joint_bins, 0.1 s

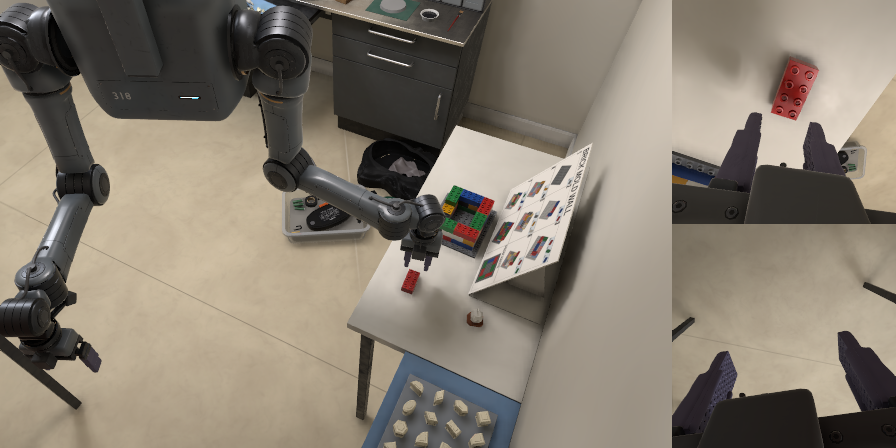R joints 7 0 -6 94 2 -101 4, 469 -206 157, 0 0 -100, 0 -100 0, 94. L joints -5 -8 64 99 42 -89 -118, 122 556 78, -2 1 -100, -21 -98 0, 40. Torso joints 698. Base. Camera 877 394 1193, -62 -4 -79, -5 100 -1

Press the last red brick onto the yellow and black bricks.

128 128 128 128 128 128 128 255 128 126 126 129 124 130 125 109 128 128 128 128
